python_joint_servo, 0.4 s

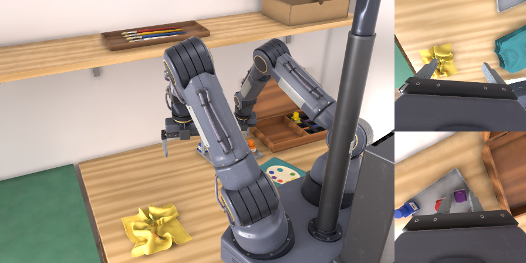R joints -15 64 -40 83 14 20 19, 608 -306 59, 30 -20 -93, -56 -83 0, 42. L joints -20 30 -3 105 -22 50 0, 447 104 232, 6 -4 -100, -53 -85 0, 110. Torso joints 572. Base. Camera -443 749 962, 68 -53 -51, -63 -78 -2
right.servo_j([-0.256, 1.122, -0.704, 1.442, 0.252, 0.345, 0.334])
right.gripper.move(0.042)
left.servo_j([-0.353, 0.516, -0.047, 1.830, -0.387, 0.867, 0.004])
left.gripper.move(0.110)
torso.move(0.572)
base.move(0.000, 0.000, 0.000)

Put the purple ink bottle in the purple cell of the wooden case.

right.gripper.move(0.019)
